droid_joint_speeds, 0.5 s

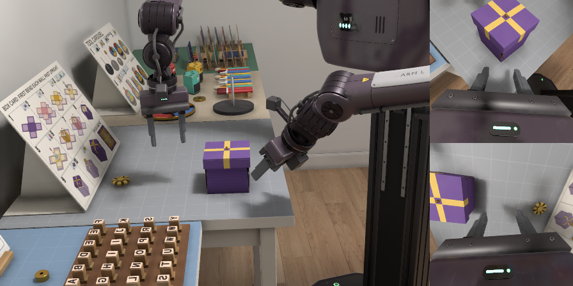R joints 110 59 -123 104 -72 6 77, 458 -317 122, 0 0 -100, 83 -56 0, 59. L joints 70 34 -98 111 -37 -6 63, 371 -85 76, -2 -67 -74, -100 3 0, 50. Torso joints 743. Base. Camera 1161 620 568, -63 -69 -37, -72 69 -6

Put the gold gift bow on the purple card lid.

[-0.14, -0.22, -0.09, -0.88, 0.09, 0.26, -0.95, 0.56, 0.00, 0.00, 0.00, 0.00, 0.00, 0.00, 0.00, 0.54, 0.000, 0.000, 0.000, 0.000]
